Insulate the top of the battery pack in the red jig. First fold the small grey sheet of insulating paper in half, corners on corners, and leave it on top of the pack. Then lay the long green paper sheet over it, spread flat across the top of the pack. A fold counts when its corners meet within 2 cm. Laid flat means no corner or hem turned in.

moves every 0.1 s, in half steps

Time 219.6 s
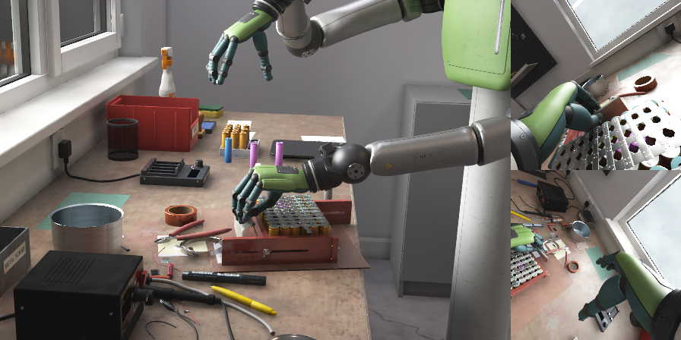C516 R493565640500600500414500450096t515488623i521606624m504606625r487607622l472604602e528553730 L495617586443582505582556511000t515461624i520447625m504449625r487453622l472451610e625578592

L538482504500500500500
L545482504t501493498
L548484507
L552492508496498501500i500506498
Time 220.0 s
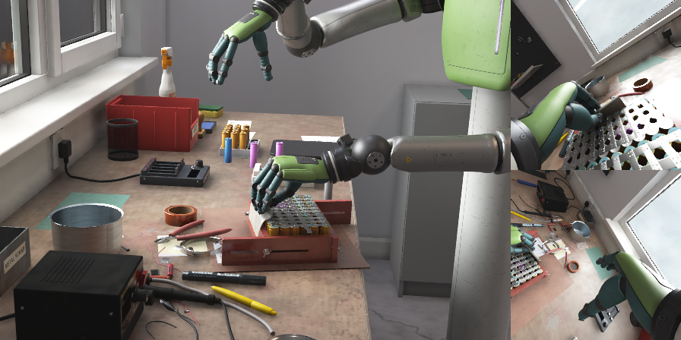C516 R493565640500600500414500450096t515488623i521606624m504606625r487607622l472604602e528553730 L504613587443582504582556511000t515460624i520447625m504448625r487453622l472451610e636584591

L552498508495496504500
L550500509493494504500
L546500508491494505500
L540500508493496504500
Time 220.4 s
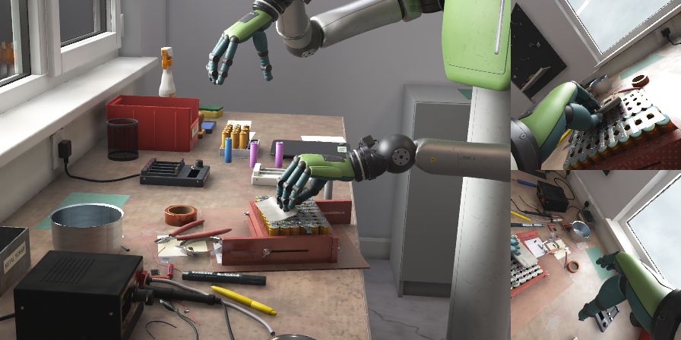C516 R493565640500600500414500450096t515488623i521606624m504606625r487607622l472604602e528553730 L514613588441581499580559512000t515460624i521447626m504448625r487452622l472451610e648593597

L535500505493496504500
L531500506494496502500
L522500506496496501500
L513502503
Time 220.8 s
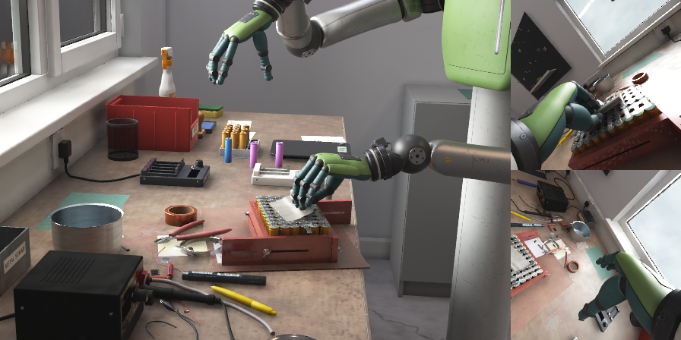C516 R493565640500600500414500450096t515488623i521606624m504606625r487607622l472604602e528553730 L522612590439579492578561511000t515460624i521447626m504448625r487452622l472451610e654597601

L504502501498500501500
hold
hold
L500498500
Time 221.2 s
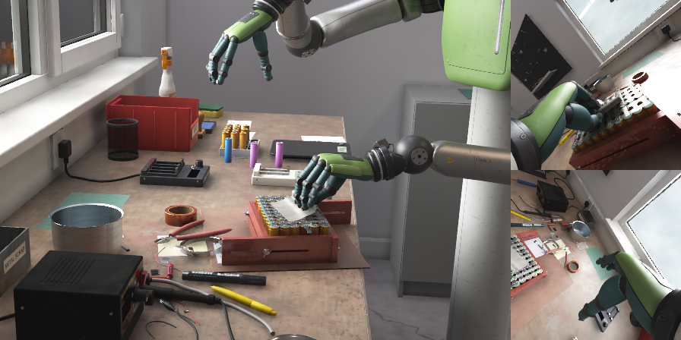C516 R493565640500600500414500450096t515488623i521606624m504606625r487607622l472604602e528553730 L522613590439579492578561511000t515460624i521447626m504448625r487452622l472451610e655597602

L500496500t500499499i500500499m500497500r499494500l499494501
L502494501t500510500i500489500m500487501r500487500l498484501
L506494500t500517500i500483500m500484500r499478500l500479500
L513494501t500517501i500482500m500486500r500483500
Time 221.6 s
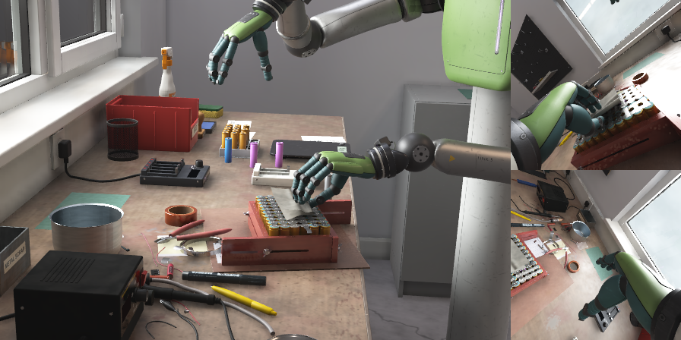C516 R493565640500600500414500450096t515488623i521606624m504606625r487607622l472604602e528553730 L523611590439579492578562511021t515471624i521435625m504436625r487436622l471434610e656597602

L517492501i500489500m500490500r501491499
L519490503t500506500m500494500r501494499l501494499
L522488504
L524480504t500501500
